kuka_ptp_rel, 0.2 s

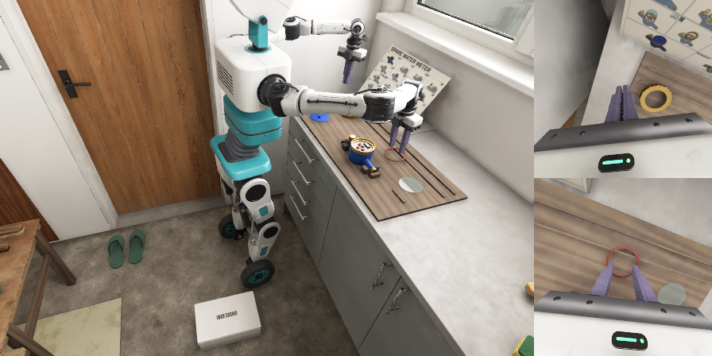R joints 112 56 -120 88 -82 73 26, 529 -374 972, 12 -2 -99, 5 -100 3, 42. L joints 100 8 -96 43 -80 94 -122, 610 107 1039, 0 0 -100, 38 -93 -1, 3. Torso joints 399. Base. Camera -406 -1061 1719, 33 66 -67, 90 -43 2

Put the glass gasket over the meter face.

R: PTP_REL {A1 -0.04, A2 -0.04, A3 0.02, A4 -0.06, A5 0.01, A6 0.00, A7 -0.02}
L: PTP_REL {A1 -0.02, A2 -0.06, A3 0.00, A4 -0.14, A5 0.00, A6 0.01, A7 -0.08}
L: GRIP(6.6)
